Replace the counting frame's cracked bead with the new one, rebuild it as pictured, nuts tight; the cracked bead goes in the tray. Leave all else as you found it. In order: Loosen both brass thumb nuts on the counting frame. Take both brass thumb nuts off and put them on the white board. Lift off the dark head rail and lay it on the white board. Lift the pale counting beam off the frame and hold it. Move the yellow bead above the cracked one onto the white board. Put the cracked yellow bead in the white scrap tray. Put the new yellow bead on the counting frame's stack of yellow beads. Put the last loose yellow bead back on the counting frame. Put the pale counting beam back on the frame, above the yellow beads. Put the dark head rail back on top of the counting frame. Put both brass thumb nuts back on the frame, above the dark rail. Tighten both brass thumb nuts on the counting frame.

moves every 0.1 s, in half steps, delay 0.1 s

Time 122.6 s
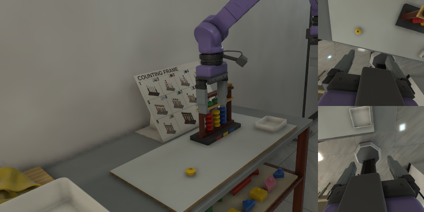C517 R639544494500600500569500572094e716456503 L534562444500600500569500572094e589461400

hold
B505500505
B517500517
B530501530
L492506502 B534501535
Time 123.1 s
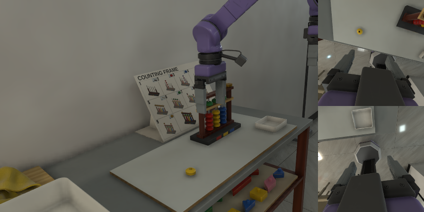C517 R636544495499600500567500574094e713456505 L531561442499600500567500574094e588461401

B527501526
hold
L509492496
hold
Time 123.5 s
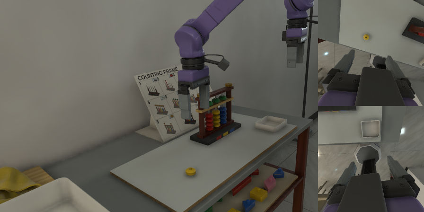C517 R621545500501600500563500578094e698456514 L520563439501600500563500578094e581461401

hold
L495504504
hold
hold
